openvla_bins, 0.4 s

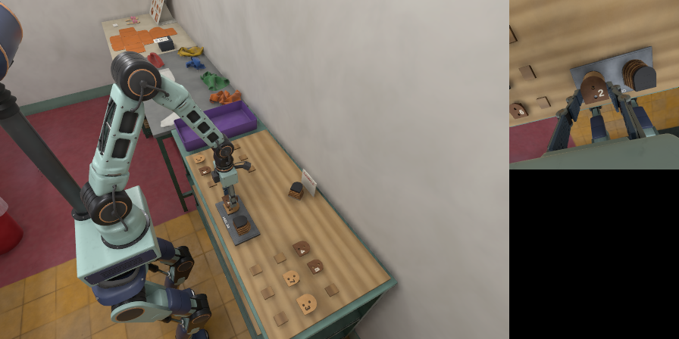R -101 112 1123, 3 68 73, 44 65 -63, 56. Base. Camera 995, -3 -68 -73

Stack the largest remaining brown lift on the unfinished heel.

129 148 149 128 128 128 86 128 128 128
